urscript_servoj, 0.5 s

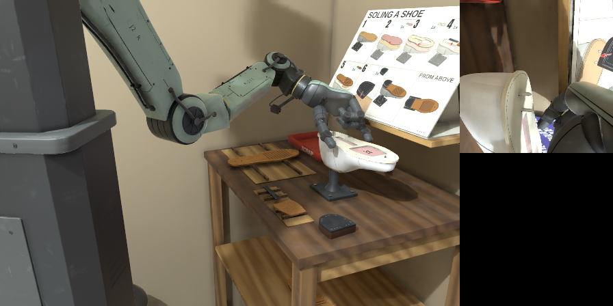R joints 33 23 83 -56 -85 4, 442 -476 947, -68 -37 -64, 48 -87 0, 58, tips 19 3 149, 19 109 150, 8 52 88, -14 49 78. Torso joints 693. Camera -494 -342 1236, 93 16 -33, 16 -99 -3
servoj([0.5726, 0.4011, 1.4549, -0.9810, -1.4838, 0.0711])
rq_move(126)
set_thumb([0.019, 0.003, 0.149])
set_index([0.019, 0.109, 0.150])
set_middle([0.008, 0.052, 0.088])
set_ring([-0.014, 0.049, 0.078])
set_torso([0.693])

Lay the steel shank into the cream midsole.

servoj([0.5407, 0.3521, 1.6264, -0.9882, -1.5769, -0.0148])
rq_move(127)
set_thumb([0.019, 0.004, 0.149])
set_middle([0.008, 0.053, 0.089])
set_ring([-0.014, 0.049, 0.079])
